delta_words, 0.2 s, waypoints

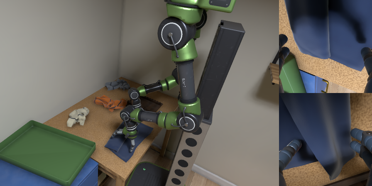R 53 904 1062, -23 96 13, -84 -27 48, 83, tips 0 -51 145, 12 49 146, -12 50 146. L 7 874 817, -32 93 18, 81 36 -47, 124, tips 0 71 146, 12 -70 146, -12 -70 146. Base. Camera 939, 7 52 85, 99 -13 0

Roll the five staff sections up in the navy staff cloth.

R right 2 tipaway 1 tipleft 1 open 1t500500500i500500500m500500500 L open 1t500500500i500500500m500500500 B500500500
